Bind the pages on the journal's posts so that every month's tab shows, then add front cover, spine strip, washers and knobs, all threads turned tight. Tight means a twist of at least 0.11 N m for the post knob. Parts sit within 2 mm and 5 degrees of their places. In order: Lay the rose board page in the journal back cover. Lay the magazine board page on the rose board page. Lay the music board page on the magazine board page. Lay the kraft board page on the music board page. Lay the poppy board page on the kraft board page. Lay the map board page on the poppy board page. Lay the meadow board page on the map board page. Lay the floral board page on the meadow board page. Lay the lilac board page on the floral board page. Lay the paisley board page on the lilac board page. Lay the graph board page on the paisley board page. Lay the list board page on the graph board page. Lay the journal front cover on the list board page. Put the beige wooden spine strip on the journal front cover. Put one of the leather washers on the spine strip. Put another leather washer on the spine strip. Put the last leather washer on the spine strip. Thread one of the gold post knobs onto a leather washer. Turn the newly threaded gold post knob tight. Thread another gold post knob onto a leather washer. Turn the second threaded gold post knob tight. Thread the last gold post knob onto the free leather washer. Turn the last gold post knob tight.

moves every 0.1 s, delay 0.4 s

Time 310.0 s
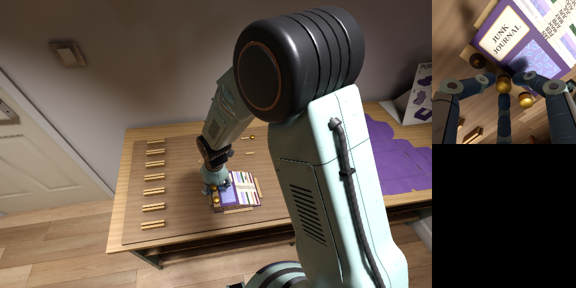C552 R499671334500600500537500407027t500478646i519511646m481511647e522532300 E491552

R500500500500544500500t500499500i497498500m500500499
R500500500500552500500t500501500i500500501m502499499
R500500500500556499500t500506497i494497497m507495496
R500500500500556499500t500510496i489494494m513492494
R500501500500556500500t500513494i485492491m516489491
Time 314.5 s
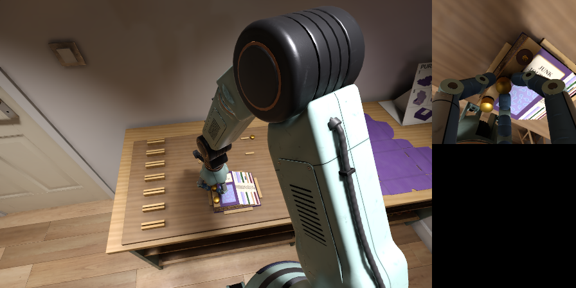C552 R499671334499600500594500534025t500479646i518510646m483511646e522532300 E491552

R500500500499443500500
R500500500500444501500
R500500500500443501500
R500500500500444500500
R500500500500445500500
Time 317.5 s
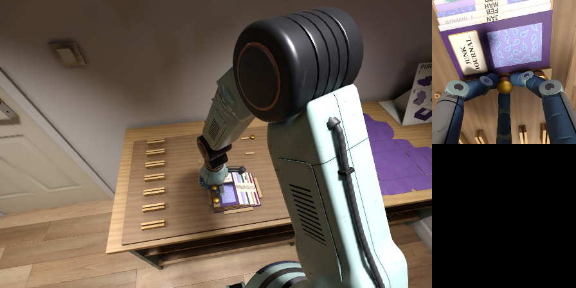C552 R499672334499600500442500419019t500483647i516508647m485509647e522533300 E491552

R499499500500555500500i480490488
R499499500500557500500m518487488
R500499500500557500500
R500499500500556499500
R500499500500557499500
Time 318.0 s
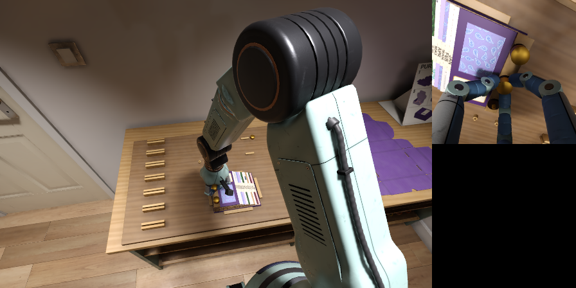C552 R499672334500600500400500509015t500485646i515507646m487509645e522533300 E491552

R500499500500555500500
R500499500500546500500
R500499501500534500500
R500499501500530500500
R500499500500529500500
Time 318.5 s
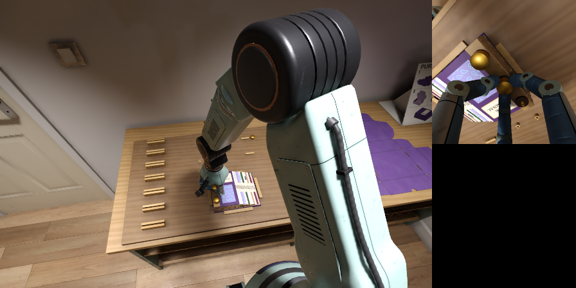C552 R499672334500600500458500591015t500485646i515508646m487509645e522533300 E491552

R500499500500530500500
R500498500500530499500
R500499500500529499500
R500499500500529500500
R500499500500529500500
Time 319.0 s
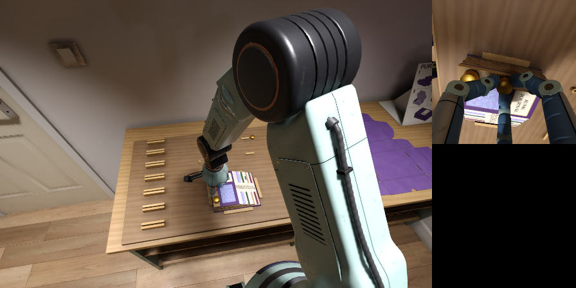C552 R499672334499600499521501598015t500485646i515508646m487509645e522533301 E491552

R500499500500530500500
R500498500500529500500
R500498500500529500500
R500499501500529499500i478492488m516485489
R500499501500528499500
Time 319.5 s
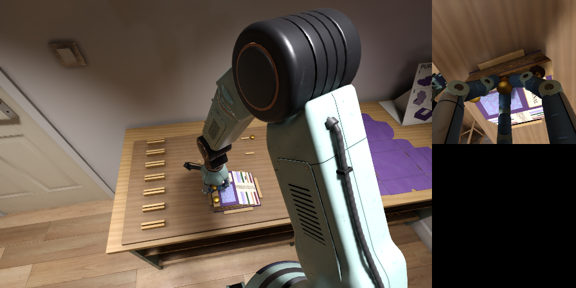C552 R499672334500600499569501573015t500485646i515507646m487509645e522533300 E491552

R500499501501521500500t500517491i477495488m514485490
R500499501501515500500
R500498501500511500500i476496488m514484489
R501498501500510500500
R500500500500498500500i475497487m514483489
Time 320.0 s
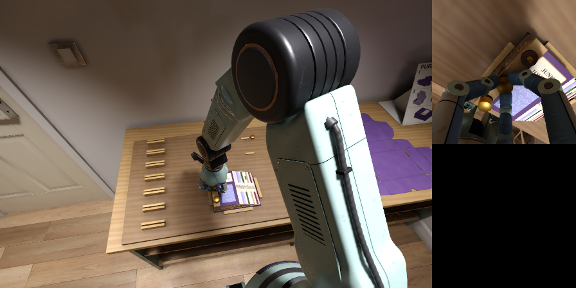C552 R499672334500600499596500529015t500485646i517504646m489510645e522533301 E491552

hold
hold
Rt501516491i476497488
hold
Rt501512494i483494492m511487492
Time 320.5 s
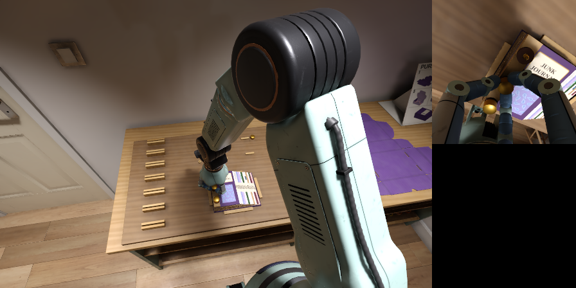C552 R499672334500600500598500519015t500486646i516505646m488510646e522533300 E491552

Rt500504499i493499498m504495498
Rt500499500i501501500m499501500
Rt500497500i502502500m497502500
Rt500495499i503503499m496503499
Rt500492500i504505500m493503500
Ri503505500m495501500
Ri501503501m497500501
R500498500i499501500
R501489501500495500500m499500500
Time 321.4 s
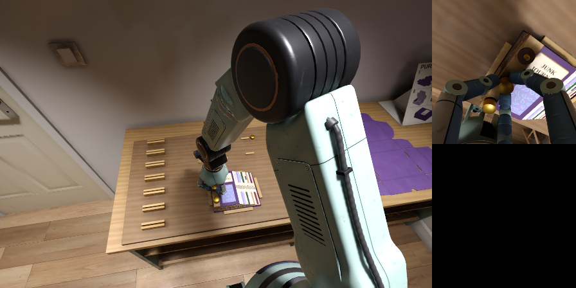C552 R499672334500600500598500520022t500483646i519507646m485511646e522533300 E491552

R503481504500487500500
R507483512499474500500
R511491521499463500500
R515497529499458500500
R518500533499456500500
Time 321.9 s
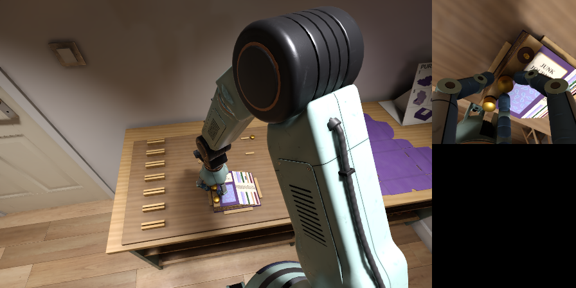C552 R499670334500600500597500522032t500476646i521512646m480512647e523532299 E491552

R521502535499456500500
R522504537499456500500
R523505537500456500500
R523506538500456500500
R524506538500456500500
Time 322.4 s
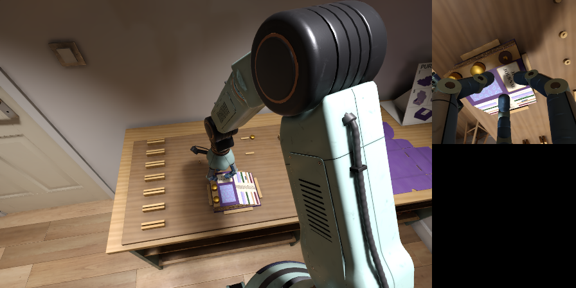C552 R506665346500600498564501577032t500476646i521511646m479512646e528532302 E491552

R524507539500456501500
R525507539500455501500
R525507538500455500500
R524507537500455500500
R524507537500455500500
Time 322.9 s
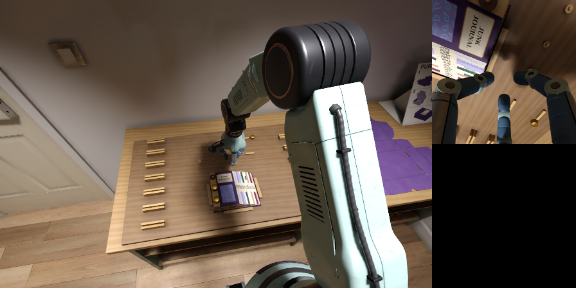C552 R518668366502600498488502599032t500476646i521511646m479512646e534540313 E491552

R524507536501455501500
R525507536501455501500
R524507533501455500500
R521507530501455500500
R517507526500457501500
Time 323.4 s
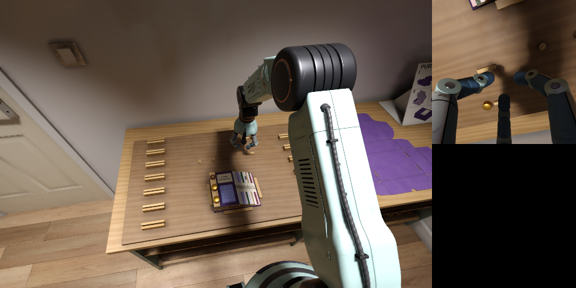C552 R531672387502600499418502557032t500476646i521512646m479512646e541552323 E491552

R513507519500462501500
R507510511500473500500
R503512505500484500500
R500509501500493500500
R500503500
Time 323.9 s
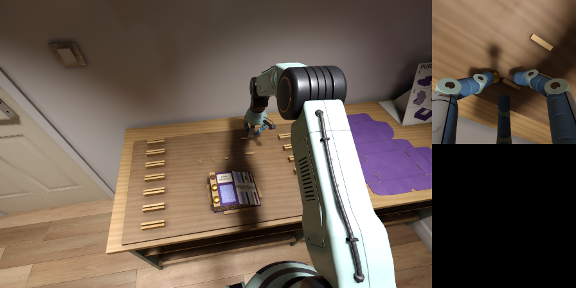C552 R543675404501600500403500477032t500476646i521511646m479512646e548566331 E491552

R500500500
hold
hold
R499502501501499500500
R498504501502499501500
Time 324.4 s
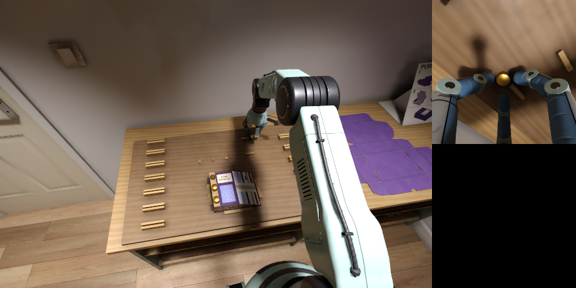C552 R545680407500600500413500451032t500476646i521512646m479512646e549572333 E491552

R499506500
R500505500
R500506500
R500506500
R500506500
R500505500
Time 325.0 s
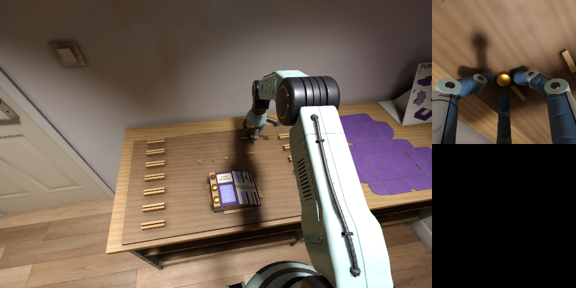C552 R545681408499600502413500450032t500476646i521512646m479512646e549572333 E491552

R500504500
R500503500
R500503500
hold
R500500500
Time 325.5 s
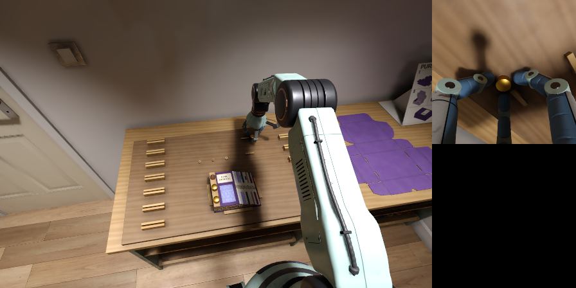C552 R545684408499600501413500450032t500476646i521512646m479512646e549574334 E491552

Ri500501500
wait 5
Rt500504500i497498500m503498500
hold
Rt500504500i496498500m503498500
Rt500504500i496498500m503498500
Rt500504500i496498500m503498500
Rt500504500i496498500m503498500
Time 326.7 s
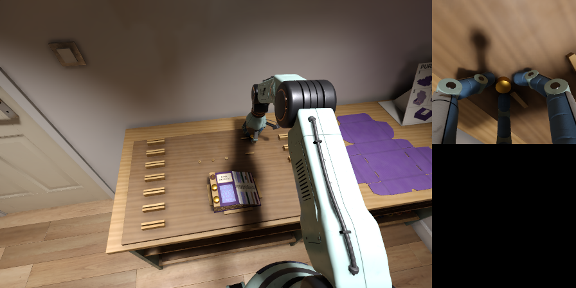C552 R545685408499600502413500450029t500478646i520511646m481511646e549575334 E491552

Rt500499500i496498500m499500500
Rt500501500i499499500m501499500
R500501501t500505498i495497497m506497497
Rt500509496i491495495m511494495
Rt500507497i492495496m509495496
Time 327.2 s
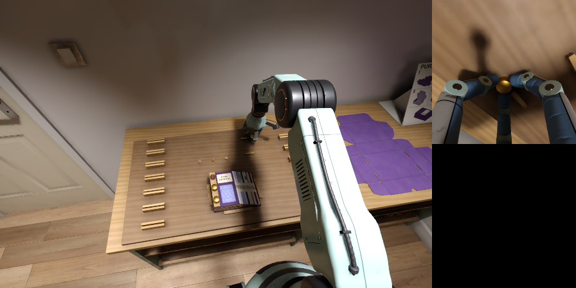C552 R545685408499600502413500450020t500483647i515509647m484510647e549575334 E491552

R500501500
hold
hold
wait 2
Rt500508496i491495495m510493495
Rt500509496i490494494m511493494
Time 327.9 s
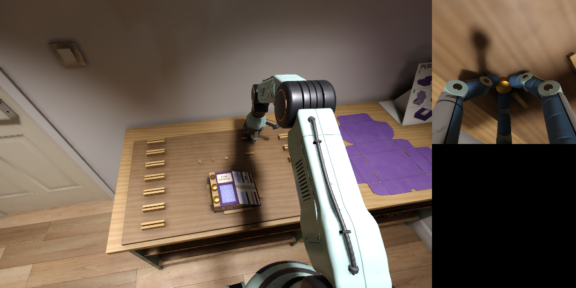C552 R545685408499600502413500450017t500484646i514508646m485509646e549575334 E491552

Ri489494494
R500501500m511493494
hold
Ri490494495
R500500500
R500497500
R500492500
R498486498500497500500
R496482495500493499500
R490483488500489499500
R483486480500485500500
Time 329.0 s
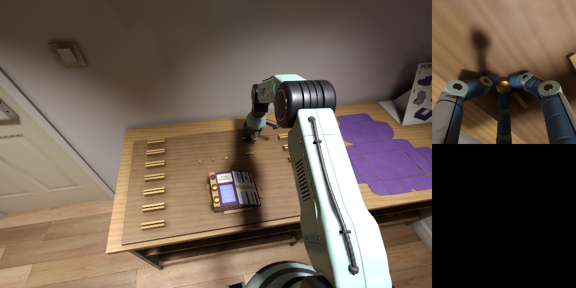C552 R545685408499600502413500450017t500484646i513508646m485509646e549575334 E491552

R477490473499483500500
R474491469498482500500
R472491466498481500500
R471490464499481500500
R471491464499482500500
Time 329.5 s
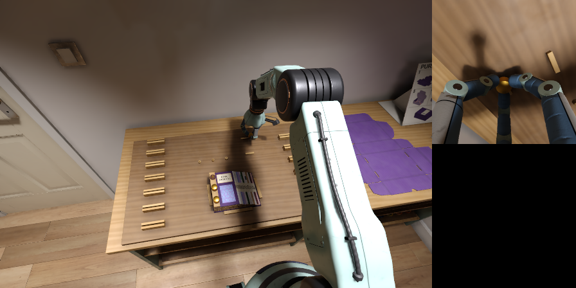C552 R540677402500600502422501437017t500484646i513508646m485509646e546565330 E491552

R470491463499482500500
R471491463499482500500
R471491462499482500500
R471491461498482500500
R472492462499482500500
